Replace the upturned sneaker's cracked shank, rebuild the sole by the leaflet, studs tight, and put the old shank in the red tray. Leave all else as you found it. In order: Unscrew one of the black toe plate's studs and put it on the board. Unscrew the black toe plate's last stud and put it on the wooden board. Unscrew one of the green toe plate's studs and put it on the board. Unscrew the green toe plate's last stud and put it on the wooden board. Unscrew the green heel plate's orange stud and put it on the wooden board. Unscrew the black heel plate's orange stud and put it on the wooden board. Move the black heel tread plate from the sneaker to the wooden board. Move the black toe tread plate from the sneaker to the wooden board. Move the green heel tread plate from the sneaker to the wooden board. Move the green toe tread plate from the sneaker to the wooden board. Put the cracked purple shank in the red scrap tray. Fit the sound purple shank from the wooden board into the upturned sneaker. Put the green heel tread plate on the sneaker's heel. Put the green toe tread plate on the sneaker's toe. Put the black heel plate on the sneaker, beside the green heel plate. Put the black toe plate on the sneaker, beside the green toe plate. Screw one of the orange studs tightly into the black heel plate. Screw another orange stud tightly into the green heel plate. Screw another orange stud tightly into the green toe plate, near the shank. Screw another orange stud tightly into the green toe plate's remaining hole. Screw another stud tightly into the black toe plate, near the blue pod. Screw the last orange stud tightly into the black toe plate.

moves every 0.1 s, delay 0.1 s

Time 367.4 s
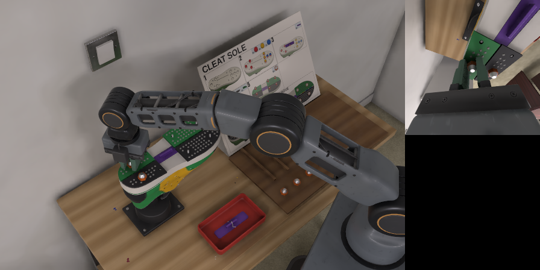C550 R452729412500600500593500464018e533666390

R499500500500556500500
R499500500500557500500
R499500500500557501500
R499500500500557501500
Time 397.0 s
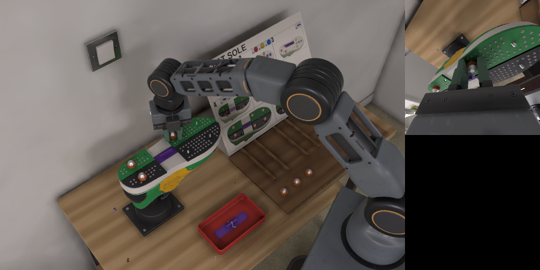C550 R477728435500600500598500522018e548651398

hold
R500500500500513500500
R500500500500536500500
R500500500500552500500
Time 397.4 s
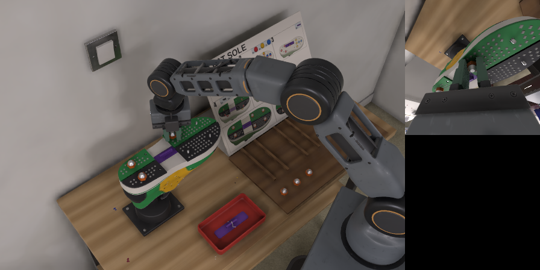C550 R477728435500600500600500506018e548651398

R500500500500556500500
R500500500500556500500
R500500500500556500500
R500500500500557500500
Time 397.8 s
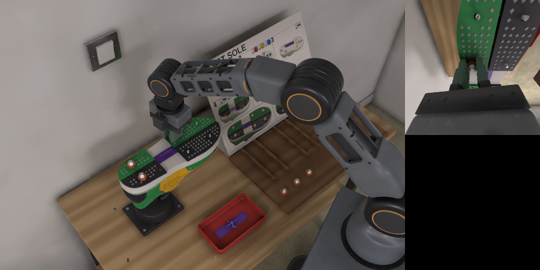C550 R477729435500600500570500429018e548651398

R500500500500557500500
R500500500500556500500
R500500500500557500500
R500500500500557500500
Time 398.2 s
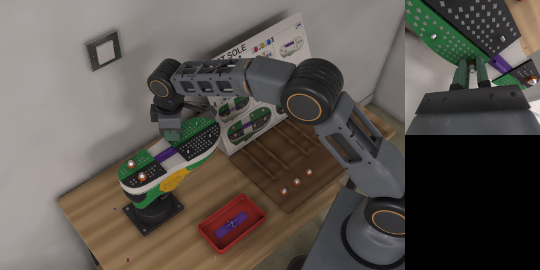C550 R477729435500600500490500400018e548651398

R500500500500557500500
R500500500500556500500
R500500500500556500500
R500500500500557500500
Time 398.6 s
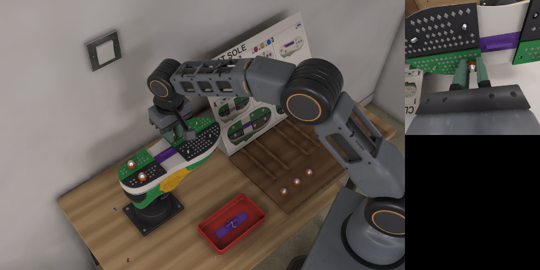C550 R477729435500600500417500444018e548651398

R500500500500557500500
R500500500500557500500
R500500500500557500500
R500500500500557501500
